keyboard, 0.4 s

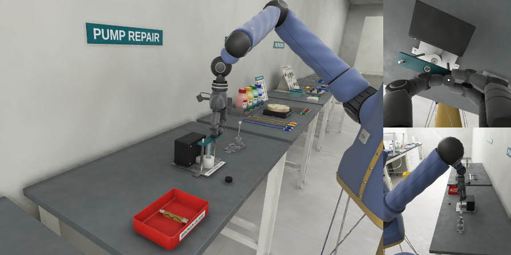R 111 342 967, 0 100 0, 26 0 96, 12, tips 0 -18 158, 15 17 159, -15 15 159. Camera 1289, 1 31 95, 100 -4 0

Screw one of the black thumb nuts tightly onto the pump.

> a2 w2 e42 x12
